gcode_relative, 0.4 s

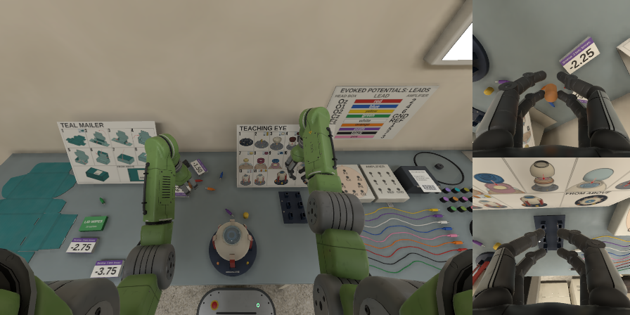R 551 -254 147, -15 0 -99, 1 -100 0, 18, tips 19 -17 147, 18 17 147, -18 17 146, -18 -17 146. L 505 199 125, 9 -9 -99, 70 71 0, 15, tips 18 16 146, 18 -16 147, -18 -17 147, -18 17 147. Base. Head 0 50. Camera 111 0 780, 64 0 -77, 0 -100 0

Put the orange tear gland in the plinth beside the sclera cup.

T1 G91 G1 X3.1 Y0.1 Z-1.2 A0.0 B0.2 C0.0 S18.0
T2 G91 G1 X2.6 Y0.2 Z-1.4 A0.0 B0.1 C0.0 S15.7
T2 M100 (middle) 0.0 1.1 0.0
T2 M100 (ring) 0.0 -1.1 -1.0
M100 (base) -34.9 -3.6 0.1
